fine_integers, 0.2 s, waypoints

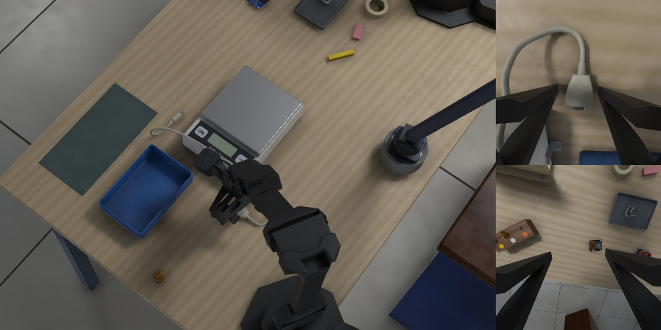R 395 -469 199, -8 4 -100, -4 100 4, 66. L 275 285 15, 2 -1 -100, 24 97 -1, 49. Camera 33 881 1692, 15 -38 -91, -90 -43 3
39504,-46928,19948,597,-30588,-577,6600,27462,28523,1492,3720,31023,-190,4900

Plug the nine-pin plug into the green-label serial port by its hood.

39492,-46905,19962,594,-30580,-599,6600,27461,28523,1492,3714,31015,-199,4720
